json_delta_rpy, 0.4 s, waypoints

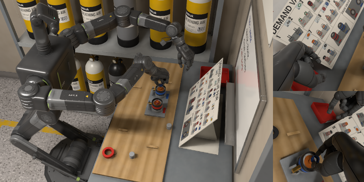R 546 178 939, 0 0 -100, 81 59 0, 7, tips 15 32 125, 15 63 126, 7 43 71, -10 41 64, -21 39 58. L 661 281 986, 0 0 -100, -82 58 0, 14, tips 15 -26 124, 15 -68 126, 6 -43 74, -10 -40 66, -21 -39 59. Base. Camera 735 -979 2049, -19 68 -70, 97 23 -5

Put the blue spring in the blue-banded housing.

{"right": {"position": {"x": 1.3, "y": -1.1, "z": -5.0}, "rotation": {"roll": 0.0, "pitch": 0.1, "yaw": 0.3}, "grip": 0.03, "thumb": {"thumb_x": 0.2, "thumb_y": 1.8, "thumb_z": -1.0}, "index": {"index_x": 0.2, "index_y": -2.9, "index_z": -1.2}, "middle": {"middle_x": -0.1, "middle_y": 0.1, "middle_z": 0.0}, "ring": {"ring_x": -0.1, "ring_y": 0.2, "ring_z": -0.1}, "little": {"little_x": 0.3, "little_y": 0.0, "little_z": -0.1}}, "left": {"position": {"x": 0.0, "y": -0.1, "z": 0.0}, "grip": 0.14, "thumb": {"thumb_x": 0.2, "thumb_y": -0.5, "thumb_z": 0.1}, "index": {"index_x": -0.1, "index_y": 0.1, "index_z": 0.0}, "middle": {"middle_x": -0.1, "middle_y": -0.1, "middle_z": -0.5}, "ring": {"ring_x": -0.1, "ring_y": 0.1, "ring_z": -0.1}, "little": {"little_x": -0.5, "little_y": -0.1, "little_z": -0.6}}, "base": {"forward": -0.1, "left": 0.0, "turn_left": 0.0}}
